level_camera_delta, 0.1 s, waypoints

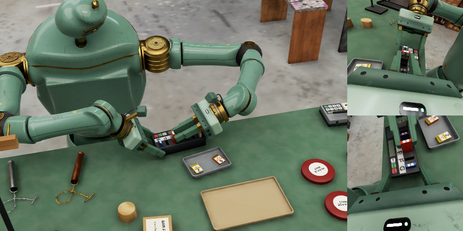R -90 920 992, 67 71 21, 31 0 -95, 70. L -28 883 994, -90 34 -28, -30 0 95, 21. Camera 1801, -3 63 77, 100 4 0

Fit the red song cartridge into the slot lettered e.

R500500501499499500489 L500503499500500500479
